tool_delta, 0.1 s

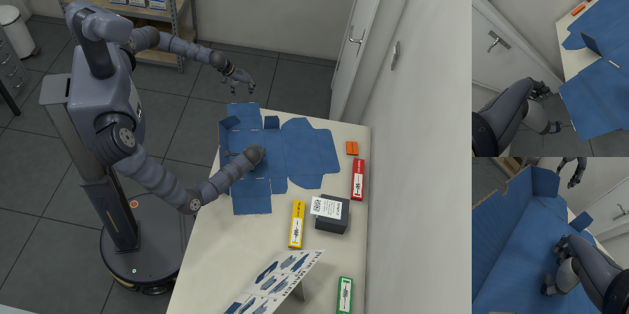R 86 1438 1013, 7 100 1, 15 -2 99, 28, tips 14 17 107, 16 77 107, 6 44 74, -10 40 66, -21 39 60. L 43 1376 1371, 3 100 0, -100 3 -9, 59, tips 15 -9 125, 21 -83 125, 4 -84 125, -12 -84 122, -28 -85 109. Base. Camera 1437, 1 81 59, 100 -1 0

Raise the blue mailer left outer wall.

R501499517499502499502t499498502i499502501m500500500r500500500l500500500 L485495514500500492491t501491499i500506500m500503500r500501500l500499500 B500500500
